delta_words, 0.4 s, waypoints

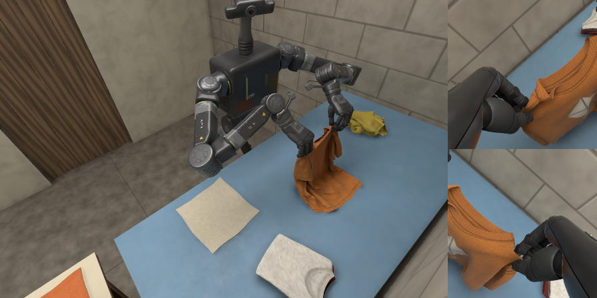R 240 662 659, 14 99 0, 75 -11 -65, 0, tips 15 39 125, 24 52 126, 4 50 125, -13 47 122, -28 49 109. L 392 662 774, -3 99 -15, -43 12 89, 0, tips 15 -37 125, 22 -51 126, 4 -53 126, -12 -47 122, -28 -49 109. Base. Camera 1712, -6 69 72, 100 9 0

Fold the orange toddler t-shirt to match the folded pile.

R left 23 down 59 away 29 tipaway 1 open 1t502521492i497487495m500495498r500500500l500500500 L left 22 down 59 away 28 tipaway 1t502479492i498512495m501505497r500500500l500499500
